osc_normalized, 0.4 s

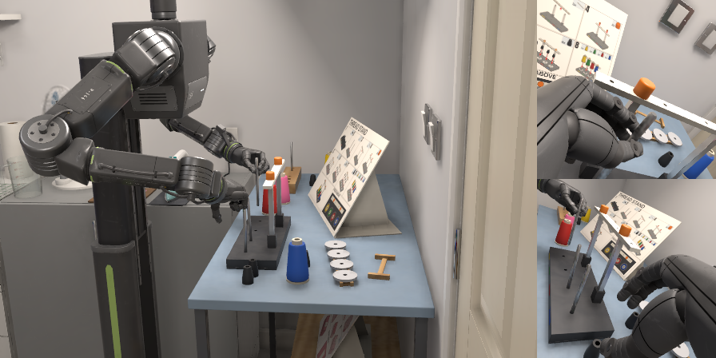R 247 -274 1034, -10 45 -89, 57 76 32, 40, tips 13 13 105, 20 65 106, 5 66 105, -8 34 55, -18 33 50. L 257 90 1041, 24 -92 -32, -97 -25 0, 3, tips 12 -32 105, 20 -47 105, 5 -48 105, -9 -36 48, -18 -34 44. Base. Camera 522 -1547 1449, -14 96 -25, 99 13 -3

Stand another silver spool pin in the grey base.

[0.002, -0.001, -0.001, 0.000, 0.000, 0.000, 0.01, 0.000, 0.000, 0.000, 0.000, 0.000, 0.000, 0.000, 0.000, 0.000, 0.000, 0.000, 0.000, 0.000, 0.000, 0.000, -0.004, -0.136, -0.117, 0.001, 0.002, -0.069, 1.00, 0.000, 0.000, 0.000, 0.000, 0.000, 0.000, 0.000, 0.000, 0.000, 0.000, 0.000, 0.000, 0.000, 0.000, 0.000, 0.000, 0.000, 0.000]
